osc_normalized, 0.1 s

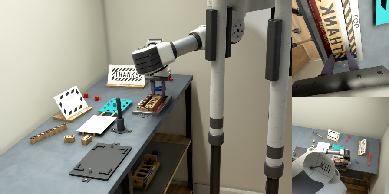R 531 141 30, 0 0 -100, 78 63 0, 35. Base. Camera -885 1020 681, 81 -46 -37, -52 -85 -6

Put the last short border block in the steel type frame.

[-0.004, 0.003, -0.008, 0.000, 0.000, 0.000, 0.59, 0.000, 0.000, 0.000]
